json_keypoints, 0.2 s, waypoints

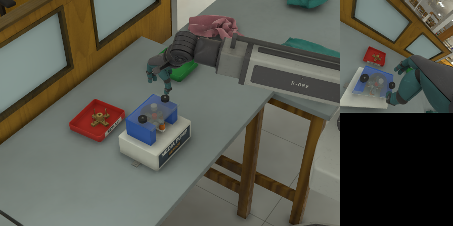R 652 152 274, 0 0 -100, 94 -34 0, 60, tips 15 10 122, 24 85 123, 6 85 123, -9 32 79, -18 32 70. Base. Camera -128 1194 1337, 43 -60 -67, -82 -57 -2
{"arm": {"points": [652.3, 152.6, 393.5, 614.8, 165.8, 273.4, 690.0, 138.5, 273.6], "thumb": [14.8, 9.9, 121.7], "index": [23.9, 85.2, 123.0], "middle": [6.2, 84.7, 123.1], "ring": [-8.7, 31.6, 78.6], "little": [-18.0, 32.2, 70.3]}, "base": [0.0, 0.0, 0.000]}

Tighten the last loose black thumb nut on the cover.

{"done": true}
